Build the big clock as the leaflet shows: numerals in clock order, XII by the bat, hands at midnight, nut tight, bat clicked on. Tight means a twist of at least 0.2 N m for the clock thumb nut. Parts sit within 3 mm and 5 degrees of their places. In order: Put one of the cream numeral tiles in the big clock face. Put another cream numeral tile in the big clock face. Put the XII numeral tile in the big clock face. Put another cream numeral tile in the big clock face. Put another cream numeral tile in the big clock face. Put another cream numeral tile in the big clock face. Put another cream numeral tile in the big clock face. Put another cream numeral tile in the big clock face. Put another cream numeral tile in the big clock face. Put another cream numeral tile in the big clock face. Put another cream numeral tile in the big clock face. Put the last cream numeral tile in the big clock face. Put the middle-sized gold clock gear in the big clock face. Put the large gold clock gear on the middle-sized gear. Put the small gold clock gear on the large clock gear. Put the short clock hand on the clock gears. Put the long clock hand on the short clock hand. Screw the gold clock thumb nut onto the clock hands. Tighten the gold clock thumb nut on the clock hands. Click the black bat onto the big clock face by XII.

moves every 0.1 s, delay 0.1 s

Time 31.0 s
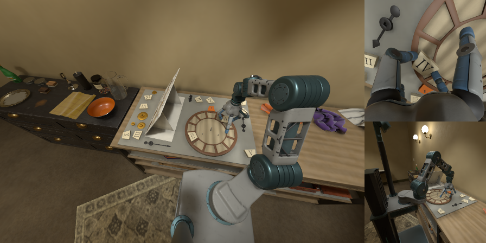C555 R576667371500600501401500516055t500463658i605500652m500536657r395500652e578560315 E510555

R498498447499456500500
R498498446499456500500
R497499450499459500500
R497500456499464500500
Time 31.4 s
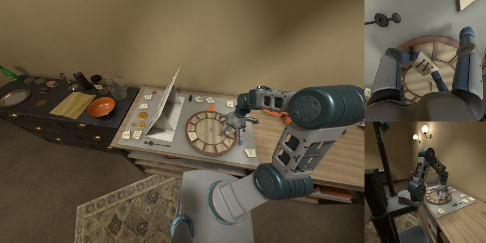C555 R575666349500600501411500454055t500463658i605500652m500536657r395500652e580554298 E510555

R499502465499472500500
R499506476499480500500
R499507486499488500500
hold
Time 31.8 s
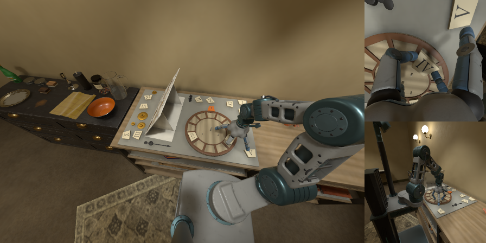C555 R574667335500600500434500425055t500463658i605500652m500536657r395500652e581551286 E510555

hold
R500501500
hold
R500502500
R500506500501500500500
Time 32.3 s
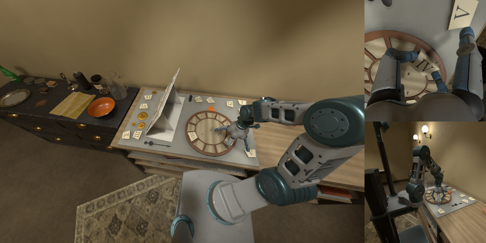C555 R574667335500600500436500423055t500463658i605500652m500536657r395500652e581551286 E510555

R500511501502500499500
R500512500
R500511500
R500508500
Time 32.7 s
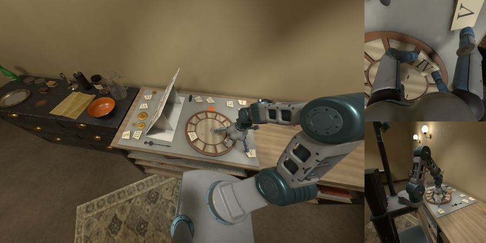C555 R574671335501600501436502423055t500463658i605500652m500536657r395500652e580551288 E510555

Rt500505499m500494499
R500502500t500502500m500498500
Rt500499500m500501500
Rt500497500m500503500
